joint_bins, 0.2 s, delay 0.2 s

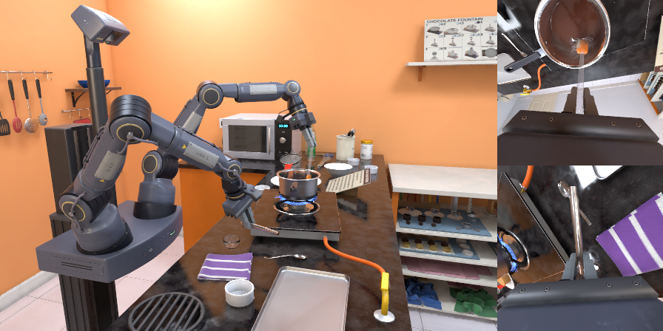R joints -3 42 28 101 -36 35 73, 477 34 974, 16 39 -91, -35 -84 -42, 12. L joints -10 35 -48 53 30 74 126, 623 382 1175, 43 -17 -89, 36 93 0, 11. Torso joints 546. Base. Camera 814 -1004 1430, -30 92 -24, 95 30 -1

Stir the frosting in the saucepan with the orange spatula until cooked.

128 128 128 128 128 128 128 0 111 105 121 159 114 117 125 0 128 128 128 128
